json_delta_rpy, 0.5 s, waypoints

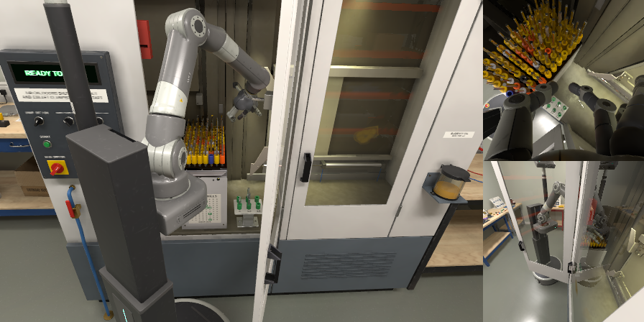R 653 191 1190, 18 52 -83, 97 -22 7, 18, tips 0 -22 176, 30 125 157, 0 20 178, -30 123 159. Base. Camera -384 -620 1717, 69 52 -51, 61 -79 3

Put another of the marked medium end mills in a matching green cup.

{"arm": {"position": {"x": -33.5, "y": 161.7, "z": -19.7}, "rotation": {"roll": -8.3, "pitch": 2.0, "yaw": 15.5}, "thumb": {"thumb_x": 0.0, "thumb_y": 0.2, "thumb_z": 0.0}, "middle": {"middle_x": 0.0, "middle_y": -0.7, "middle_z": -0.1}, "ring": {"ring_x": 0.0, "ring_y": 2.6, "ring_z": -2.5}}, "base": {"forward": 0.2, "left": 0.0, "turn_left": 0.0}}
